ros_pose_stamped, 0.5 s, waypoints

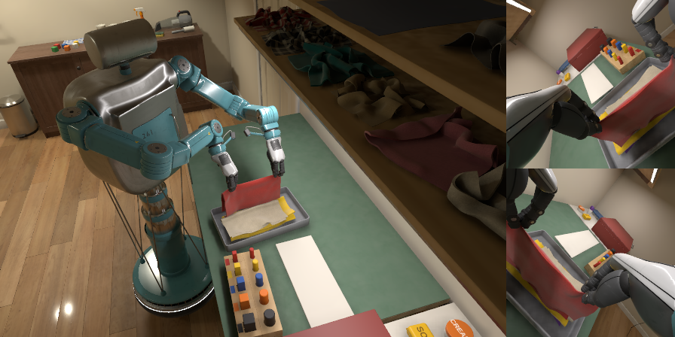R 424 39 172, 0 0 -100, 87 -50 0, 0, tips 11 38 125, 21 51 126, 5 53 126. L 529 186 173, 0 0 -100, -80 60 0, 0, tips 16 -38 125, 20 -52 126, 4 -52 125. Base. Camera 1085 -764 1033, -46 65 -60, 84 53 -6
right_pose: {position: {x: 0.4241, y: 0.0385, z: 0.1722}, orientation: {x: 0.865, y: 0.501, z: -0.001, w: 0.000}}
right_gripper: {position: 0.0000}
right_thumb: {thumb_x: 0.0105, thumb_y: 0.0376, thumb_z: 0.1252}
right_index: {index_x: 0.0208, index_y: 0.0514, index_z: 0.1259}
right_middle: {middle_x: 0.0053, middle_y: 0.0528, middle_z: 0.1259}
left_pose: {position: {x: 0.5293, y: 0.1855, z: 0.1728}, orientation: {x: 0.450, y: -0.893, z: -0.002, w: 0.000}}
left_gripper: {position: 0.0000}
left_thumb: {thumb_x: 0.0165, thumb_y: -0.0376, thumb_z: 0.1252}
left_index: {index_x: 0.0203, index_y: -0.0523, index_z: 0.1260}
left_middle: {middle_x: 0.0042, middle_y: -0.0517, middle_z: 0.1253}
base: {forward: 0.0000, left: 0.0000, turn_left: 0.000}

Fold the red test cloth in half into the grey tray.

right_pose: {position: {x: 0.4415, y: 0.0257, z: 0.1623}, orientation: {x: 0.865, y: 0.501, z: 0.000, w: 0.000}}
right_thumb: {thumb_x: 0.0188, thumb_y: 0.0682, thumb_z: 0.1117}
right_index: {index_x: 0.0196, index_y: 0.0329, index_z: 0.1173}
right_middle: {middle_x: 0.0051, middle_y: 0.0419, middle_z: 0.1202}
left_pose: {position: {x: 0.5465, y: 0.1728, z: 0.1627}, orientation: {x: 0.450, y: -0.893, z: -0.002, w: -0.001}}
left_thumb: {thumb_x: 0.0185, thumb_y: -0.0673, thumb_z: 0.1123}
left_index: {index_x: 0.0193, index_y: -0.0328, index_z: 0.1168}
left_middle: {middle_x: 0.0050, middle_y: -0.0435, middle_z: 0.1211}
base: {forward: 0.0000, left: -0.0001, turn_left: 0.000}
